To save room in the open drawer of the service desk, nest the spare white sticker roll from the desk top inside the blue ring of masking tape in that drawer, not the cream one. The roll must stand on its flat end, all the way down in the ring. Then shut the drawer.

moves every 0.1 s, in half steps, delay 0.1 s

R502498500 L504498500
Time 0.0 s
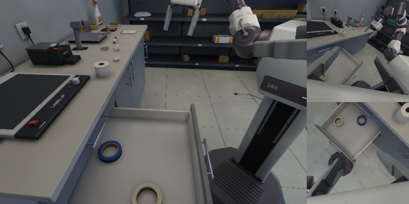C537 R525542424474593474420495560104e586494484 L554521320456529585587491548104e632541252

R500498500498500502500
R484496503494502504500
R459496511485506509500
R424496520475510514500
R391498530466516519500
R365506540462520523500
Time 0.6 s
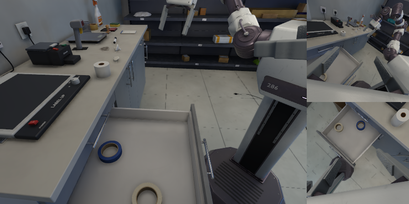C537 R517542425469589466422497563104e584500488 L554521319456529585587491548104e632541252

R340520550460526525500
R327538553464532523500e420618528 L502500500
R318560550470536520500e405622513
R321578538479536516500e396616494
R332588525489534511500e397600478
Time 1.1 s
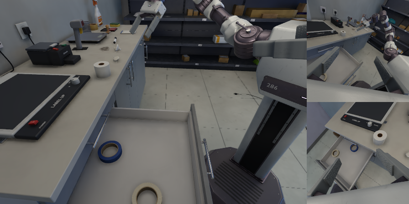C537 R479549436446569451437506578104e567525495 L554521320456529585587491548104e632541252

R349588512497532510500e399582462
R367580502504528506500e405568455
R392568494510524505500e419546452
R418550492512518505500e433530457
R444534494510514503500
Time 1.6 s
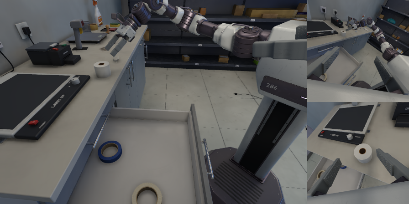C537 R446568439433564462455506589104e545544487 L554521320456529585587491548104e632541252

R470514496506508502500
R490504499
R500500500502502502500
R504498500
hold
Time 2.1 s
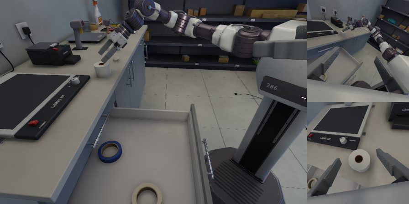C537 R436574438429565471462500593104e539546483 L554521320456529585587491548104e632541252

R502496500500500500497
R498508498
R490524495500500500494
R483542491
R477552488
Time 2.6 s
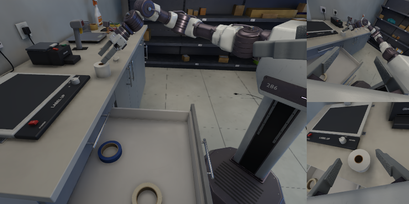C537 R435576438429565471462500593096e538546483 L554521320456529585587491548104e632541252

R479552490
R486540493500500502500
R494522496
R500508498
hold
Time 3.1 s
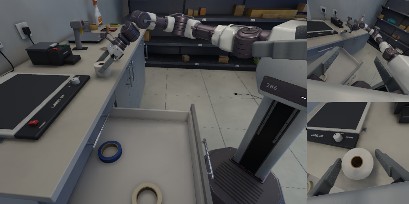C537 R430587436429564471462500593096e537547481 L554521320456529585587491548104e632541252

R502498500500500500473
hold
hold
hold
R504496500
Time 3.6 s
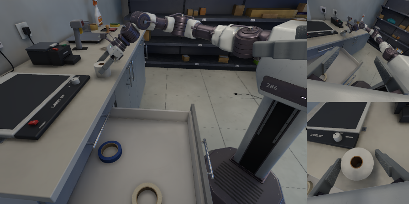C537 R430587436429564471462500593093e537547481 L554521320456529585587491548104e632541252

hold
hold
hold
hold
hold
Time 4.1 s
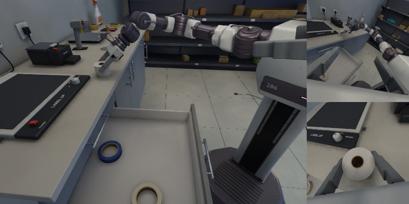C537 R430587436429564471462500593075e537547481 L554521320456529585587491548104e632541252

R502496500500500500490
R502488500
R502474498
R504452498
R504434500
